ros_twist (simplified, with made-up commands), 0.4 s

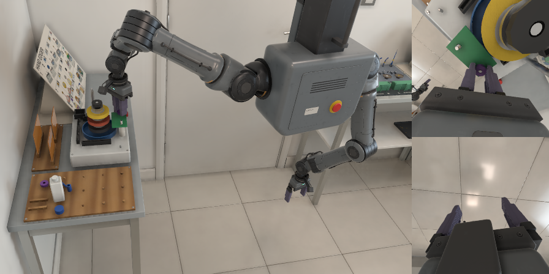R 170 -270 378, 0 0 -100, 11 -99 0, 94. L 363 553 931, 0 0 -100, 88 48 0, 24. Base. Camera -875 790 1777, 71 -35 -61, -39 -92 8

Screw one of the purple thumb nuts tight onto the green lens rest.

right_twist: {linear: {x: 0.000, y: 0.000, z: 0.000}, angular: {x: 0.00, y: 0.00, z: 0.00}}
right_gripper: {position: 0.094}
left_twist: {linear: {x: 0.000, y: -0.001, z: -0.001}, angular: {x: 0.01, y: -0.02, z: -2.20}}
left_gripper: {position: 0.000}
cmd_vel: {linear: {x: 0.000, y: 0.000}, angular: {z: 0.000}}
